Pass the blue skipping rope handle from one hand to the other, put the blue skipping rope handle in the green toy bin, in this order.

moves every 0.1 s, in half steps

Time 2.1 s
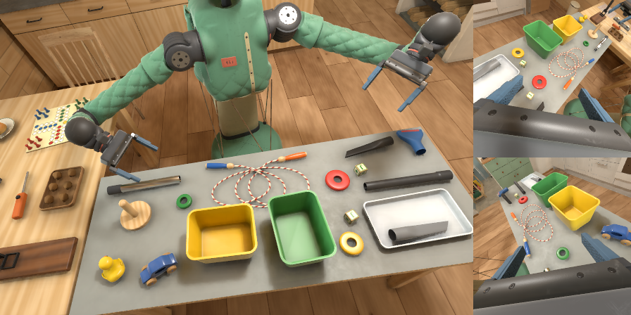C554 R407667365578558477468506406110e297701461 L590647395439567458436489576110e659693504

R499496503 L501498502
R499494503 L502494503
R502484503e500480496 L502484503e497490495
R502470503e500466496 L502472503e497476495
R500458504e498454497 L499460503e497464495
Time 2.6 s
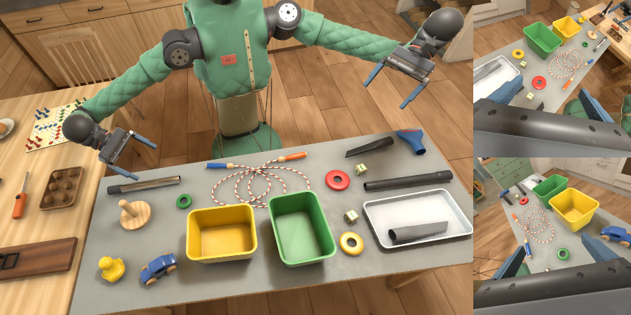C554 R407663365578558477468506406110e297698461 L590643395439567458436489576110e659690504

R500450504e497446495 L499450503e497458490
R501440502e497436490 L502440503e497452488
R501446502e498442492 L502446503e497456490
R499452503e498448497 L501454502e498460492
R499454503e498450497 L501456502e496460493
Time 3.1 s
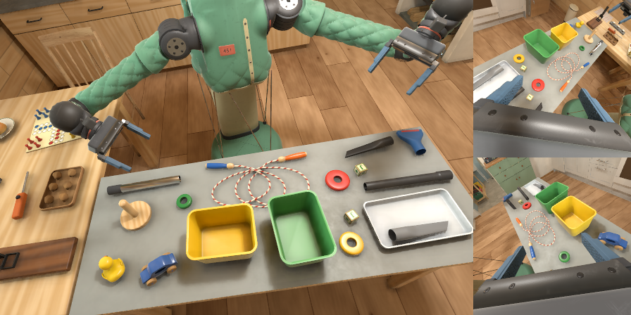C554 R407650365578558477468506406110e297685461 L590630394439567458436489576110e659678503

R500454504e500450496 L502456503e497460495
R502454503e500448496 L500454504e497460495
R502454503e498448497 L499454503e499458494
R499454503e497448495 L501454502e498460492
R499456503e499452494 L502458503e498464492
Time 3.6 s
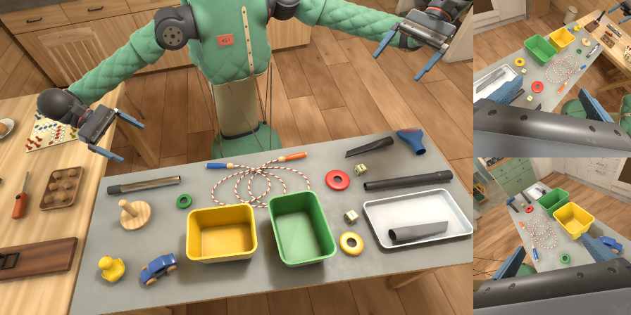C554 R407639365578558477468506406110e297674461 L590618395439567458436489576110e659666504

R502460503e500454496 L502460503e496466493
R502456503e500450496 L501456502e496462493
R500454504e498446497 L499454503e497458495
R500458504e499452498 L500460504e498462497
R500470504e502462499 L502470503e497470499
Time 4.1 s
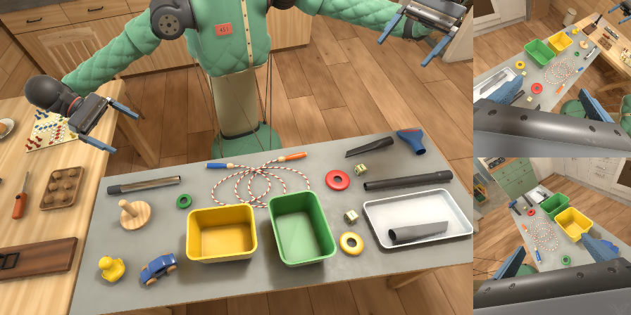C554 R407628365578558477468506406110e297663461 L590608395439567458436489576110e659656504

R501484502 L502484503e496484498
R501494502
hold
hold
hold
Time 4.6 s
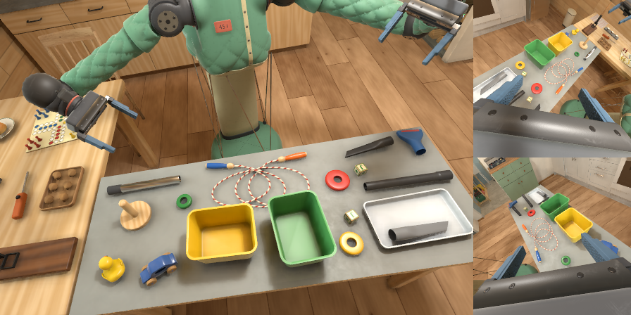C554 R407627364578558477468506406110e297661461 L590607394439567458436489576110e659653505

R509510515499498503500 L494502501499502498500
R519528528498498508500 L485510498
R528548539498496513500 L474518495498504497500
R535562547498494515460 L468522493500506496460
R540572551496494516460 L463526492500506496460
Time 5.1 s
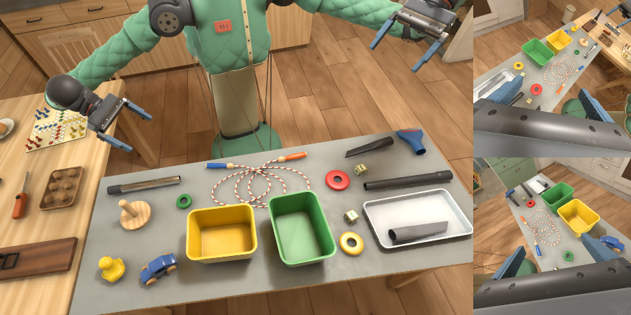C554 R413639373573565479471501404100e297663464 L584612393439569460438491578110e658655502

R542576554497494518460 L460528491500506496460
R542578554497494518476 L462528490499506494463
R541578553497494518500 L462528490499508494500
R540580551497494518500 L460528491497508495500
R540580551497494518500 L460530491497506495500
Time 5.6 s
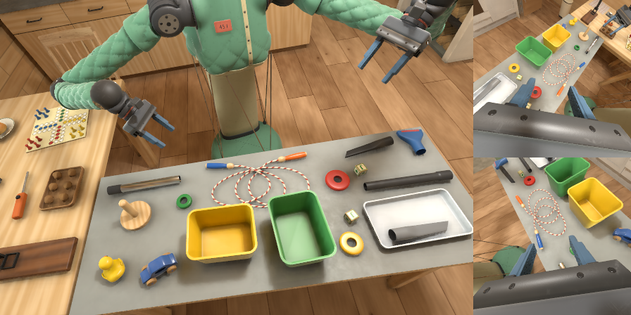C554 R424661386562576480476494403065e296663468 L573620390441571463443495582065e654659496

R538582547499494517500 L462528490500506496500
R537584546499494517500 L462528490500506496500
R535586542497494518500 L462528490499506494500
R536584541497494518500 L463528492499506494500
R534588538497494518500 L463526492498508497500
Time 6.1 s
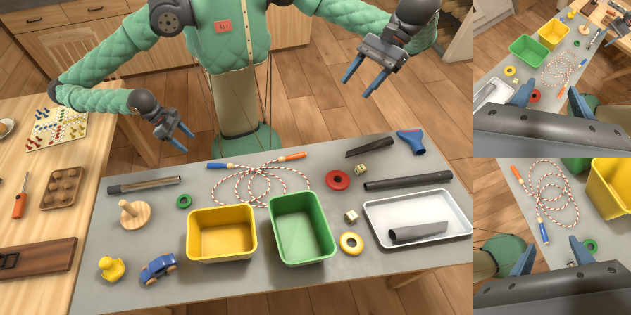C554 R434685396550585481483489402065e296660464 L563628386442574466448499585065e651662489

R533588532497494518500 L465526493498506497500
R530586526496494516500 L469522495500504496500
R527582521498494515500 L476514496500504496500
R518570515498496513500 L485510498
R513556506497496511500 L491506501
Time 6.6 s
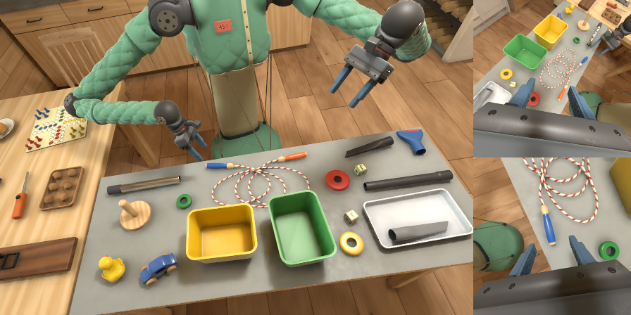C554 R441707401539590481489484402065e305677460 L556633384443576468451500587065e647665485

R509538504498498508500
R507524503499498505500
R501510502
hold
hold
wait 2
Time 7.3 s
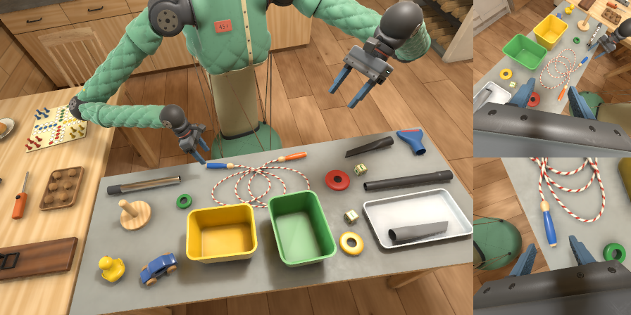C554 R442712401536591481491483402065e307681460 L556634384443576468451500587065e647665485

hold
R501494502 L500496504
hold
L502496503
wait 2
R504524500501500502490
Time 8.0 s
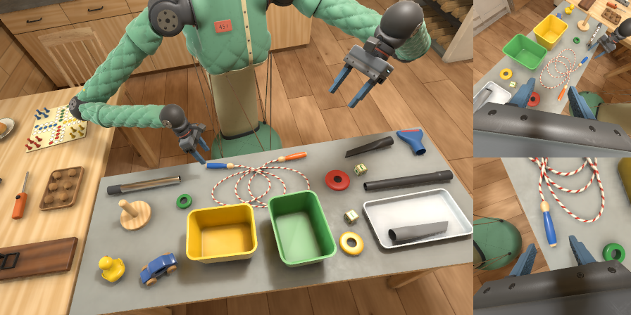C554 R442711401536591481491483402065e307681460 L556633385443576468451500587065e647665485

R510550497501500502481
R511560496
R510552497500498500489e521538511
R506542499 L499496503
R505526501
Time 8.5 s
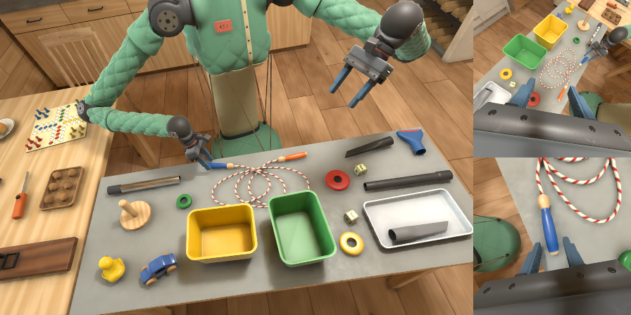C554 R444725400536592482492484402042e311689463 L556633385443576468451500587065e647665485

R503512501
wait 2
R499498503500500500460
R499498503500500500460
R500496500500500500460
R500496500
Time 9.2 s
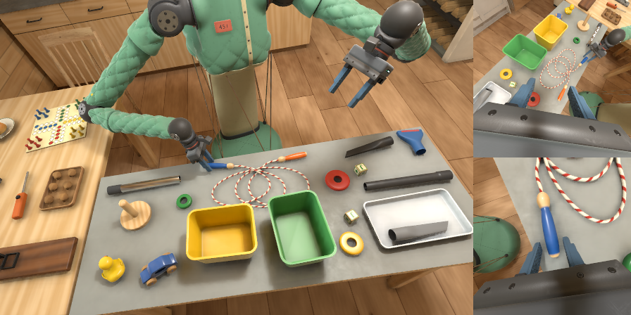C554 R444727399536592482492484402042e312690463 L556633385443576468451500587065e647665485

hold
hold
R499498503500500500460
hold
hold
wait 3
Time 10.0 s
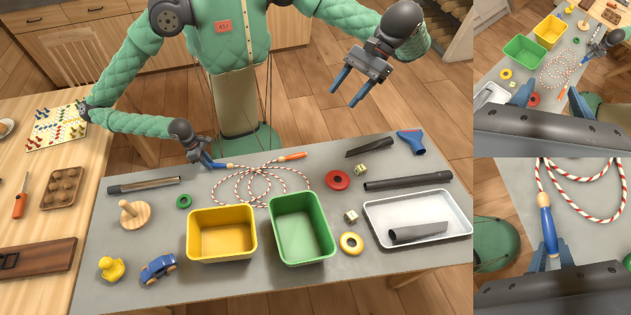C554 R444727400536592482492484402023e311689463 L556633385443576468451500587065e647665485

R503476501 L483510499499504498500
R503452498499498498500 L463522492497508495500
R510428489499494498500 L441536484498510492500
R518414480501490497500 L425548480498512489500
R532410467502488496500 L417554478498512489500
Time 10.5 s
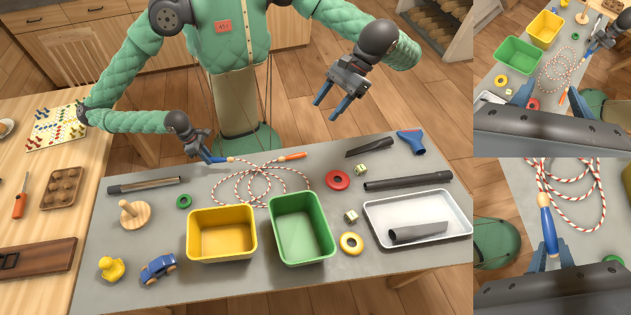C554 R447711396538591484497484401023e313687456 L542643381446579471459505591065e642668477

R542414456501488495500 L416556476498512489500
R552422443500488496500 L413558475497514488500e444530438
R557432436500488496500 L411560476496516489500e441532440
R562444432501488495500 L415562479496514489500e442528446
R566452430501488495500 L419562478497514488500
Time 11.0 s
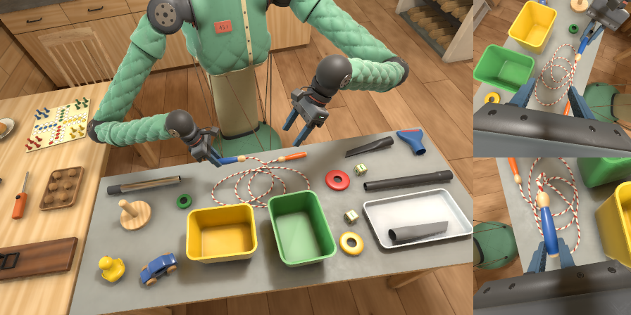C554 R461694380543590490507486401023e330692435 L519659374451584476472510595065e628675462

R564462431500490496500 L424560478498512489500
R562468432500490496500e585516432 L428558480497512490500
R550478444501492497500e571514448 L444550485498510492500
R543484455499494498500 L456542489499508494500
R530490468499496498500 L471530494498506497500
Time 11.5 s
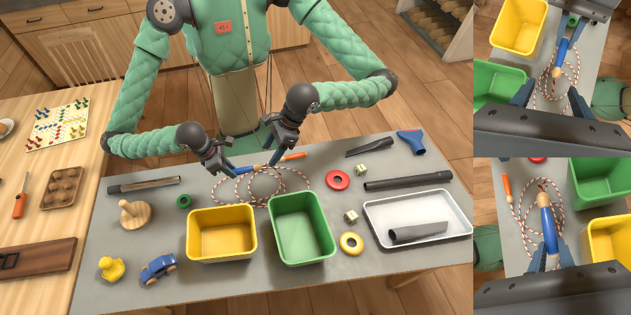C554 R475688364546589494515486402023e348695419 L503674368455587480482513597065e616679452

R519492481499496498500 L485520498498504497500
R509494492 L494508501
hold
hold
hold
hold
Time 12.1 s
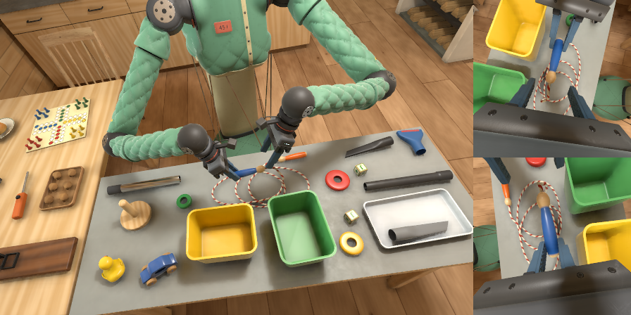C554 R477688362547588495516486402023e351695417 L502676368456588480483514598065e615679451

L491520496498500501491
L480542491498500501483
L475552489
L479544489500500500496
L484532493
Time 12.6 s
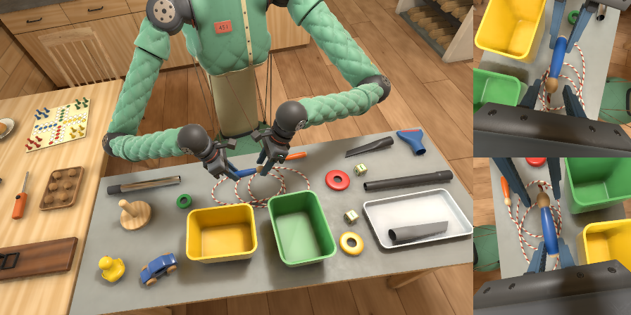C554 R477688362547588495516486402023e351695417 L497687365456587480483514598044e611684451

L486522497
hold
L501502502
hold
L501498502500500500460
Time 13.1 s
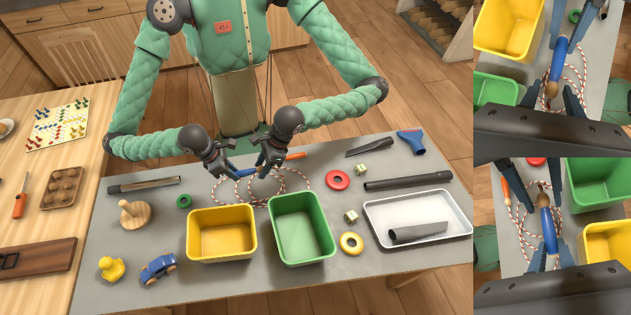C554 R477688362547588495516486402023e351695417 L495689365456587480483514598044e610685451

L499496503500500500460
L499496503500500500460
L502496503500500500466
L502498503
hold
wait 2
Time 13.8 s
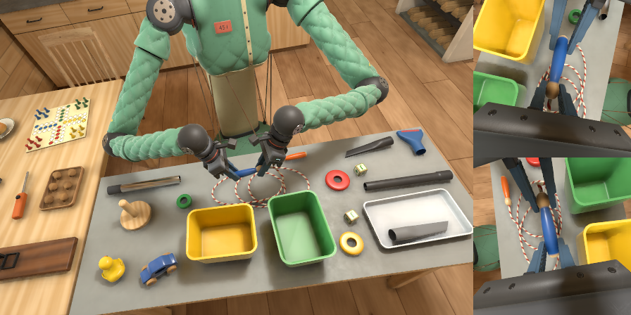C554 R477688362547588495516486402023e351695417 L495689365456587480483514598023e610685451

R501496502500500500532
hold
hold
hold
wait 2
R495486503498504501500
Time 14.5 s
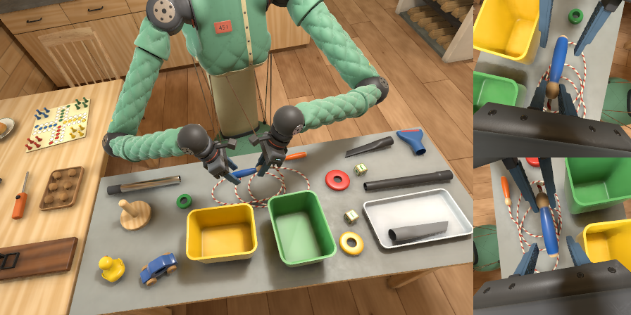C554 R477688362547588495516486402055e351695417 L495689365456587480483514598023e610685451

R481468504495510503500
R461448505492518507500 L505494501501496502500
R441436510489524509500 L512492500501488502500
R425434515487528510500e453464507 L519490493501480502500
R414438519487528510500e443462518 L527488486503472501500
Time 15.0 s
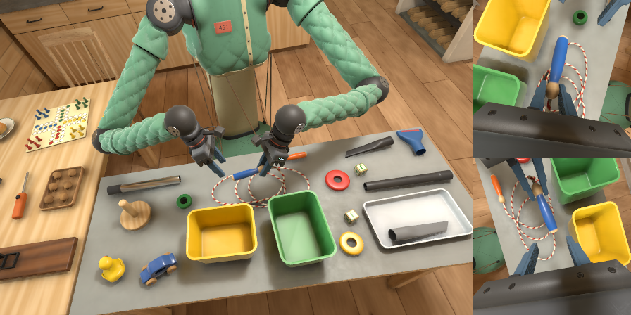C554 R464676363539590481500479402055e342687418 L497688364457587477476513596023e611685452

R416454520490526511500e443464522 L531486477505466501500
R426468516492522510500e447468525 L530486473505462501500
R445482514492516507500 L528488469504462502500e487506494
R462488511494512506500 L527488467504462502500
R482494509 L527488467505462501500
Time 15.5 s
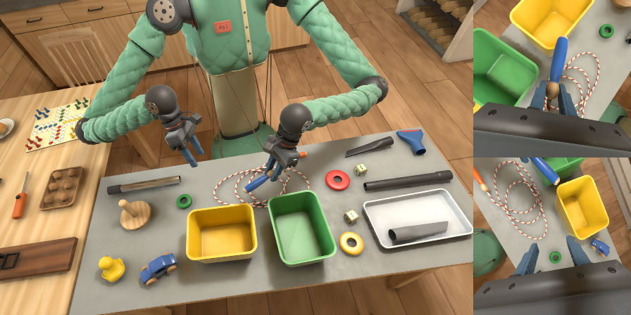C554 R447668367528590467484471406055e329679424 L505686356465588468445508583023e610686452

R493496504 L527488467504462500500
L527490467504462500500
L527490467504462502500
L525490468504462502500
L524490467505462501500
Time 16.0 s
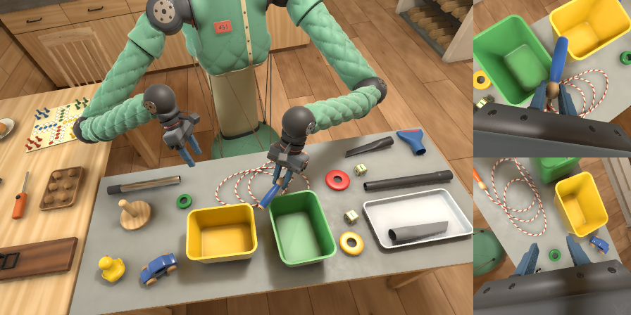C554 R446668367528590467484471406055e328678425 L511684347476589462420503560023e607685448

L524490467505462501500
L524492467505462501500
L524494467503460501500e471502478
R502496503 L523494468503462501500
L523496468505462501500
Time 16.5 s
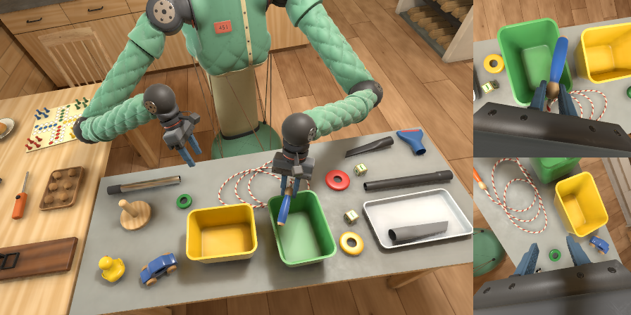C554 R446668367528590467484471406055e328679425 L517683337488591460404500528023e602684444

L524494467505462501500
L521498469504464502500e477488477
L522500471503464501500e490472476
L518504475503468501500e496470477
L515506482503474501500
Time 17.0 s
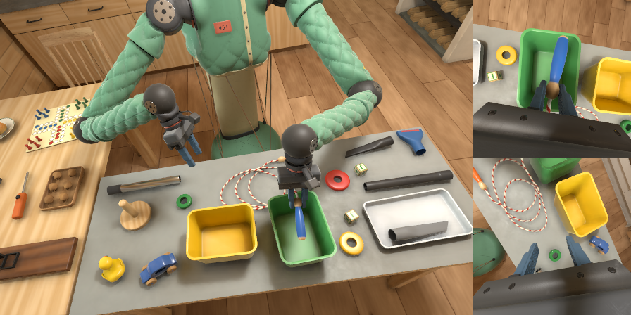C554 R446668367528590467484471406055e328678425 L523683328500593462400498495023e599679438

L510508489503480501500
L505504497503488501500e494490490
L503502501500494500500
L502500503500498500500
hold
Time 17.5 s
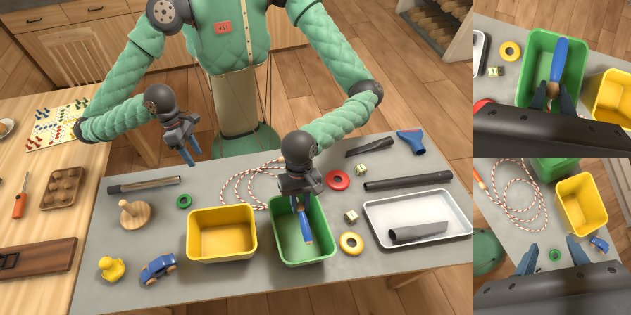C554 R446668367528590467484471406055e328679424 L524685326504593464401498485023e598677437

L501496502
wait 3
R502498503
hold
R502496503
hold
hold
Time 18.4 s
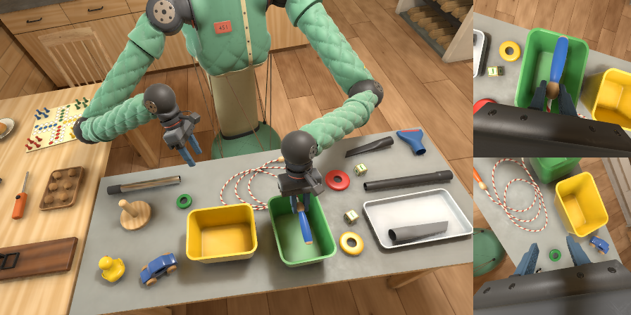C554 R446668367528590467484471406055e328679424 L524685326504593464401498485023e598677437

L499520505503500501500
L497546507507500500500
L495572508512500500500
L497582507512498500500
L500592507512498500500
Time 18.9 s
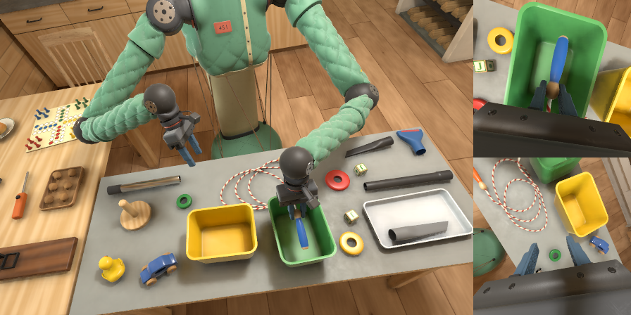C554 R446668367528590467484471406055e328679424 L523702327504596472401499484023e596682438

L501588506510500501500
L500574504
L500562504
L502544503
L502530503
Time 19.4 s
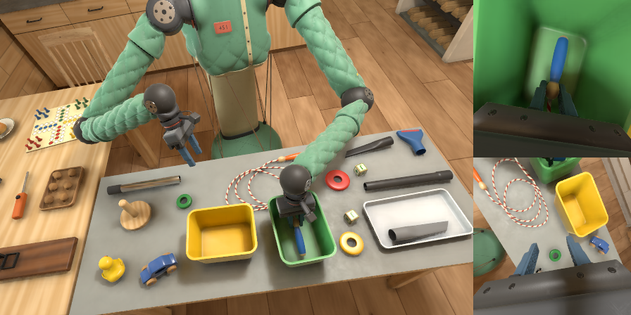C554 R446668367528590467484471406055e328679424 L523719328503597476401499484023e595688442

L501514502
L501504502
hold
hold
L501496502500500500527
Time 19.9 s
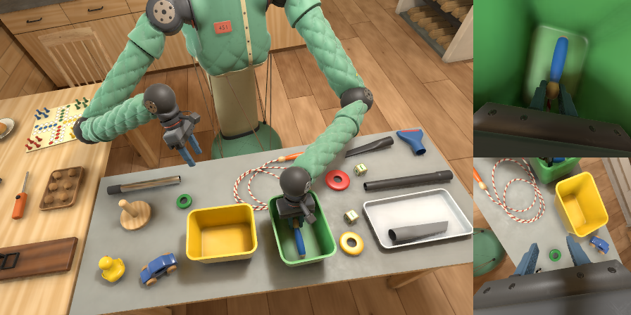C554 R446668367528590467484471406055e328679424 L523721328503597476401500484023e594689442

hold
hold
L500496504
hold
L501482502
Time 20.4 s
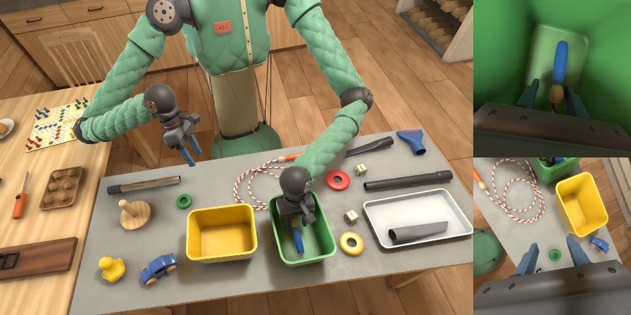C554 R446668367528590467484471406055e328679424 L523721328503597476401500484050e594689442

L501460502
L502432503
L500412504
L501398506e495466475
L500392507498500501500
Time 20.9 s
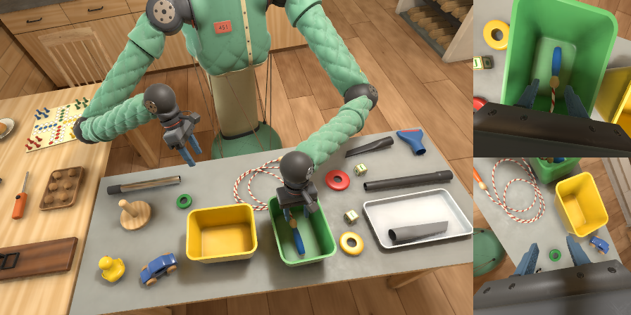C554 R446668367528590467484471406055e328678425 L523700329503597476401499484050e596682439

L500392512494500501500e510456478
L501392518492498502500e530436480
L502398534492498502500e533444489
L500412547492500502500e533460501
L500436554492500502500e541458506
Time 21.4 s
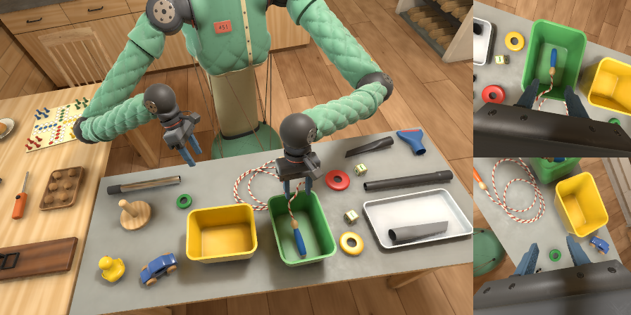C554 R446668367528590467484471406055e328678425 L523675336502595468401496484050e604670436

L500456554494500501500e539468511
L501474544497500502500
L501484532
L500492519498500501500
hold
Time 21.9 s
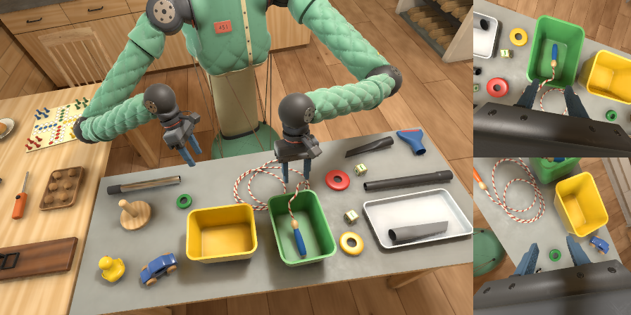C554 R446668367528590467484471406055e328679425 L522671344501594465401495484050e611666439

hold
hold
hold
hold
hold
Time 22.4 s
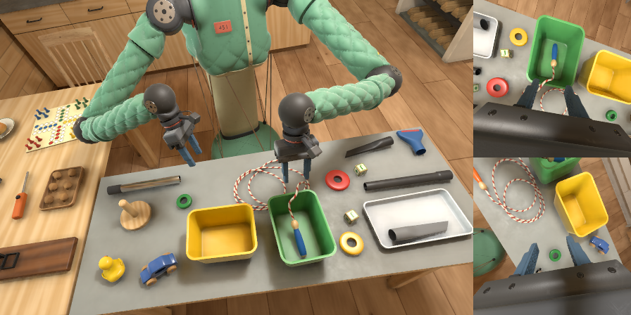C554 R446668367528590467484471406055e328678425 L523671344501594465401495484050e611666439

hold
hold
hold
hold
hold
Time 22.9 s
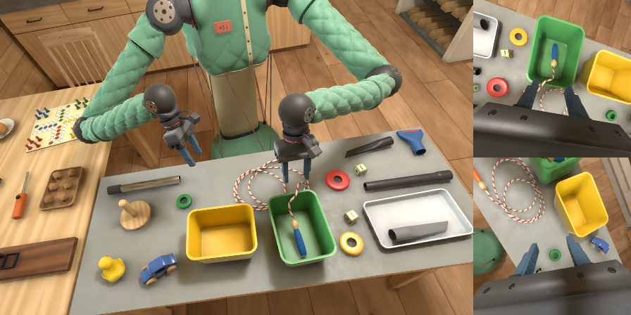C554 R446668367528590467484471406055e328678425 L523671344501594465401495484050e611666439

done
